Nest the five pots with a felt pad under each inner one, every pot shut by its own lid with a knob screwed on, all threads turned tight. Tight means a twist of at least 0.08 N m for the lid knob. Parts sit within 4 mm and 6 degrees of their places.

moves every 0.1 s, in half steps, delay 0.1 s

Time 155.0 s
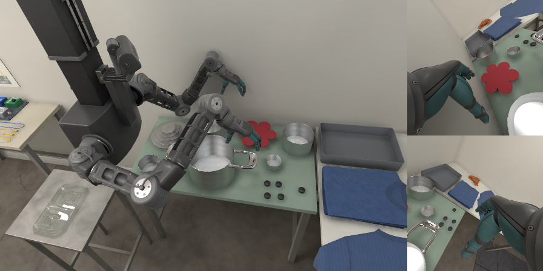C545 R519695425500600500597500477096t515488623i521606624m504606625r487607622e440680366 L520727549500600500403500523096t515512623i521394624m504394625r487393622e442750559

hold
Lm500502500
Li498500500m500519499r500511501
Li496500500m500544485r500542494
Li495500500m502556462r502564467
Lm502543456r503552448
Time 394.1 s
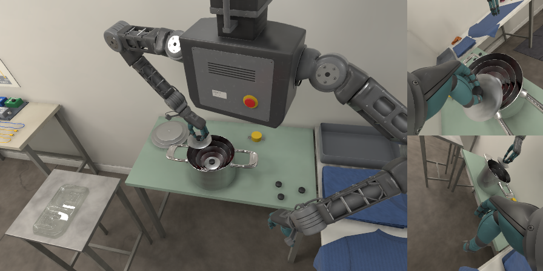C545 R546741352510599486446517583079t515500624i521593625m504594626r488594622e634649362 L474740478499600500406499535023t516472624i524435625m507434625r490457556e401623514

L557554434501478498500
L535582463500486500500
L514588488
L506572496
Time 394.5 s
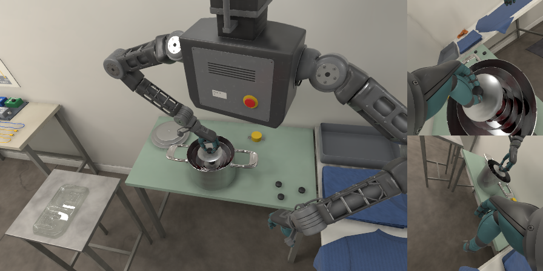C545 R546741352510599486446517583079t515500624i521593625m504594626r488594622e634649362 L483754468500600500403500524023t516472624i524435625m507434625r490457556e399643498

L498542499
hold
hold
hold
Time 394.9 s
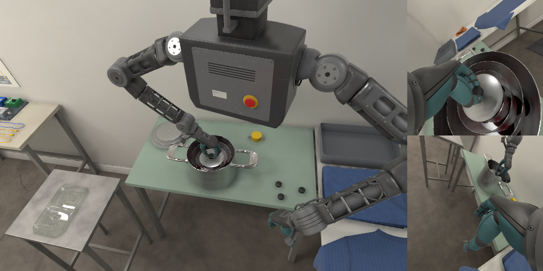C545 R546741352510599486446517583079t515500624i521593625m504594626r488594622e634649362 L483759468500600500403500524023t516472624i524435625m507434625r490457556e400647496

hold
L499510502503500499500
L499520502505500497500
L500526500
L500522500
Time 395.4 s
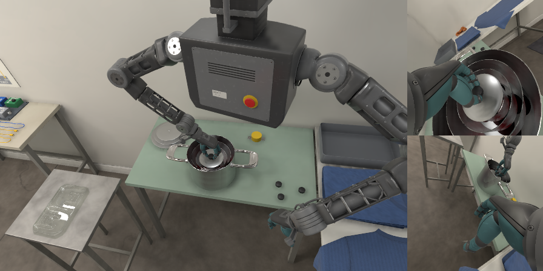C545 R546741352510599486446517583079t515500624i521593625m504594626r488594622e634649362 L483762469501600502403500524023t516472624i524435625m507434625r490457556e400649494

L499518502
L500516500
hold
L500504500
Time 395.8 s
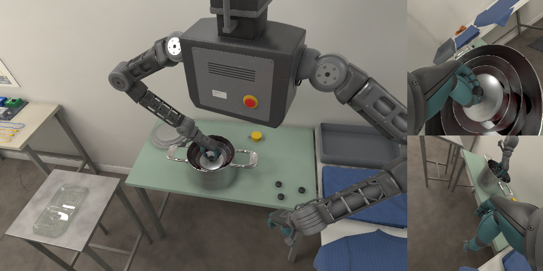C545 R546741352510599486446517583079t515500624i521593625m504594626r488594622e634649362 L483766469501600502403500524023t516472624i524435625m507434625r490457556e401651493

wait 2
Lt503478493i498511497m499511496
Lt501492498i499504499m500504499
Lt500501500i500499500m500499500
Lt500503500i500497500m500497500
Lt500505500i500495500m500495500
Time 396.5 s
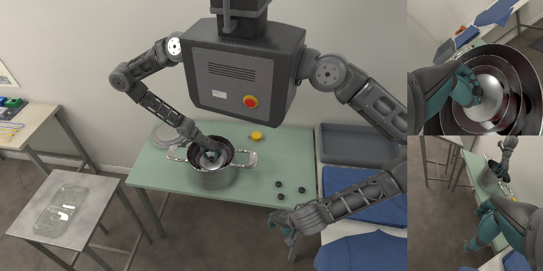C545 R546741352510599486446517583079t515500624i521593625m504594626r488594622e634649362 L483766469501600502403500524027t516475624i524433625m507432625r490457556e401651493

L500500500t500512500i500487500m500487500r500502504
Lt500510500i499489500m500489500r500501505
Lt499506500i499494500m500494500r500501505
Lr500501505
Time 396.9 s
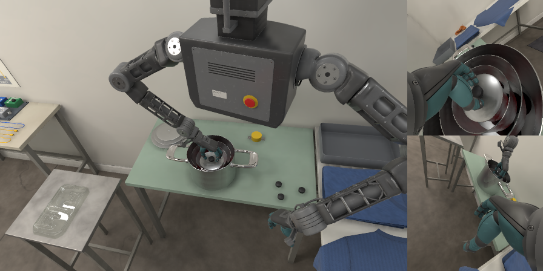C545 R546741352510599486446517583079t515500624i521593625m504594626r488594622e634649362 L483766469501600502403500524049t516485624i524421625m507421625r490458561e401651493

Lr500501504
Lm500501500r500501504
L500496500
L500488500
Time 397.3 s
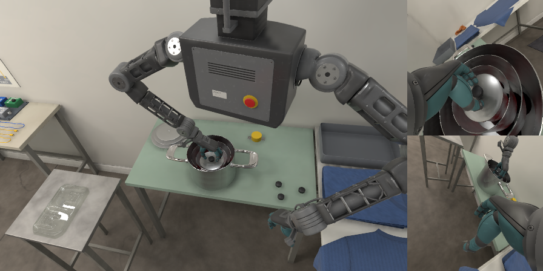C545 R546741352510599486446517583079t515500624i521593625m504594626r488594622e634649362 L483765469501600502403500524048t515485624i523422625m507422625r490459565e401651493

L499466502
L500440500
L507416498500498500500
L523406493500496500500t500501500i500499500m500499500
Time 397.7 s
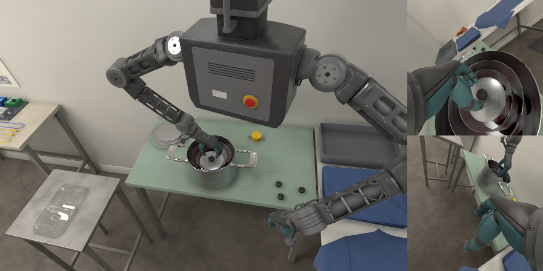C545 R546741352510599486446517583079t515500624i521593625m504594626r488594622e634649362 L483755469501600502403500524048t515485624i523422625m507422625r490459566e399644496

L559422479498490499500
L593450467498482499500
L617478456498478499500
L625492452500478500500
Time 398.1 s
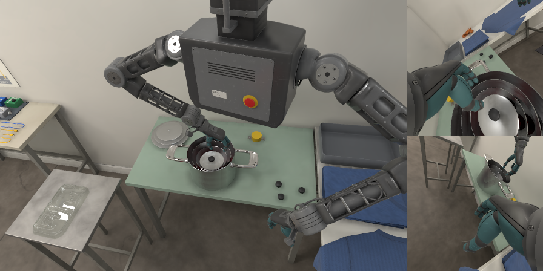C545 R546741352510599486446517583079t515500624i521593625m504594626r488594622e634649362 L499744463501600501401500513049t515485624i524421625m507421625r490459566e400650489

L628498453500478500500
L628500453500476500500e573608389
L628500455500476500500e586596389
L626500454500478500500
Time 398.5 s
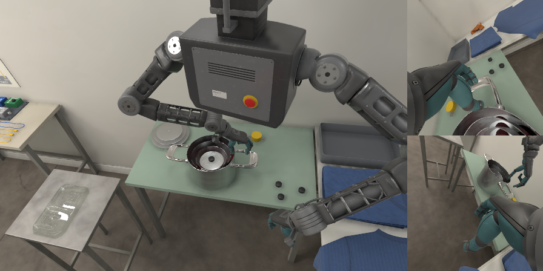C545 R546741352510599486446517583079t515500624i521593625m504594626r488594622e634649362 L525744453500600501400500498049t515485624i524421625m507421625r490459566e414672467

L626502454498478499500
L624506454498478499500
L619522456498478499500
L610544460500480500500
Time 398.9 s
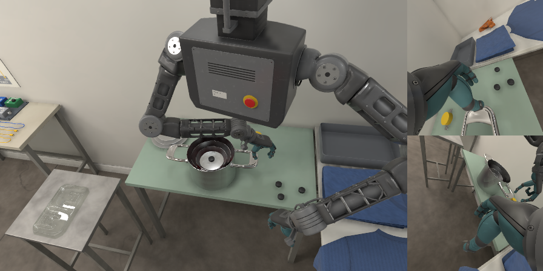C545 R546741352510599486446517583079t515500624i521593625m504594626r488594622e634649362 L550746444500600500402500483049t515485624i524421625m507421625r490459566e436683446

L584578468500484500500
L560606477500490500500
L536626486501492498500e568520499
L528626490e566518504
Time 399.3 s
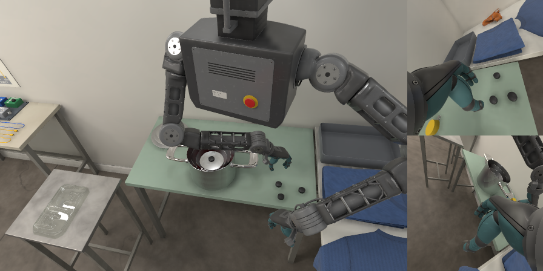C545 R546741352510599486446517583079t515500624i521593625m504594626r488594622e634649362 L564765439500600501403500474049t515485624i524421625m507421625r490459566e454687439

L517606493498496499500e556514503
L511576493498498499500
L503542497
hold
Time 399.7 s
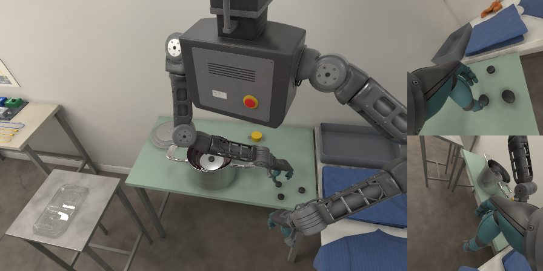C545 R546741352510599486446517583079t515500624i521593625m504594626r488594622e634649362 L566781438500600500404500472049t515485624i524421625m507421625r490459566e463689440

hold
hold
L500500500
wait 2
L497520503e505508518
L492540504e511514531
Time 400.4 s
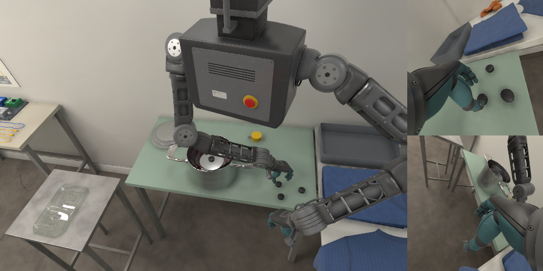C545 R546741352510599486446517583079t515500624i521593625m504594626r488594622e634649362 L566782438500600500404500472049t515485624i524421625m507421625r490459566e463690441

L487550506e514514530
L490544505e515510524
L494534500e514508521
L497524501e513508519
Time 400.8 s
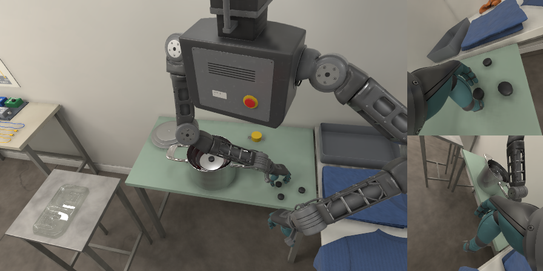C545 R546741352510599486446517583079t515500624i521593625m504594626r488594622e634649362 L564791439500600500404500472049t515485624i524421625m507421625r490459566e466692446

L500512500
hold
Lt501498500
L496506501t501498501
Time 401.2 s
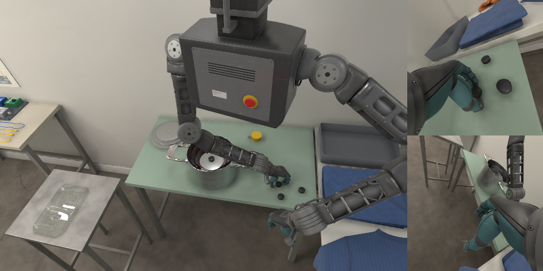C545 R546741352510599486446517583079t515500624i521593625m504594626r488594622e634649362 L564792439500600500404500472050t514486624i524421625m507421625r490459566e467693448

hold
L497504501t501495500i500505500m500504500
L499498504t501495500
L498496506t501488500i500512500m500512500
L501496504t500488500i500512500m500511500
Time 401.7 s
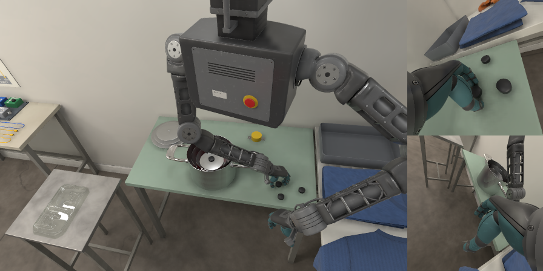C545 R546741352510599486446517583079t515500624i521593625m504594626r488594622e634649362 L564792440500600500404500472043t515483624i524426625m507425625r490459566e467693448

Lt500489500i500512500m500511500
Lt500490500i500505500m500505500
Lt501496499i500502499m500501499
Lt502486496i499507498m499505498r500500498
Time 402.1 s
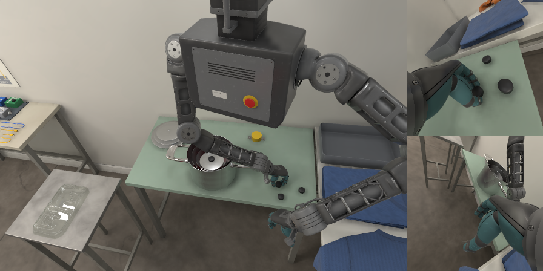C545 R546741352510599486446517583079t515500624i521593625m504594626r488594622e634649362 L564792440500600500404500472026t514475625i524434626m507434626r490459566e466693448

L500500500t503478493i498512496m499509496r500500497
Lt502483495i498510497m499508497
Lt502482495i498512497m500509497r500500497
Li498513497r500500497
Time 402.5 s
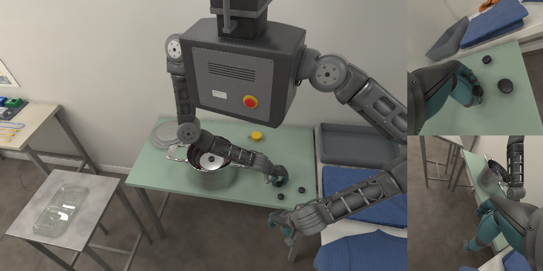C545 R546741352510599486446517583079t515500624i521593625m504594626r488594622e634649362 L564792440500600500404500472024t515473624i524434626m506435625r490459563e466693448

Lt502481494
Lt502480494r500500497
Li498513496m500509497
L500494500t502479494r500499497
